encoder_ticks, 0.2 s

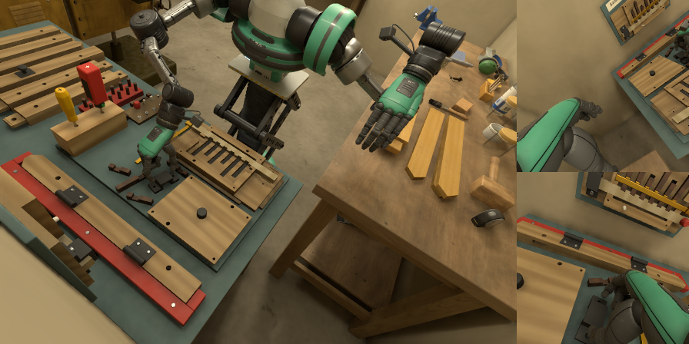R joints 72 20 -78 87 33 -70 86, 590 32 869, 5 26 -96, 98 -19 0, 33, tips 15 14 124, 15 80 126, 6 44 75, -10 40 67, -21 39 60. L joints -5 63 66 126 84 -111 12, 314 441 1141, 0 0 -100, -100 1 0, 96, tips 15 12 123, 21 -106 124, 4 -106 125, -13 -107 122, -28 -104 102. Torso joints 249. Base. Camera 907 410 1515, -61 -20 -77, -54 82 21
2869,2279,1162,3037,2421,1251,3021,33,15,14,124,15,80,126,6,44,75,-10,40,67,-21,39,60,1989,2766,2799,3486,3005,786,2185,96,15,12,123,21,-106,124,4,-106,125,-13,-107,122,-28,-104,102,249,0,0,2048

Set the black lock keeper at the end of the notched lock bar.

2865,2275,1141,3024,2410,1267,3033,33,15,14,124,15,80,125,6,44,75,-10,40,67,-21,39,60,1989,2765,2799,3487,3005,786,2184,96,15,12,123,21,-106,124,4,-106,125,-13,-107,122,-28,-104,102,250,0,0,2048
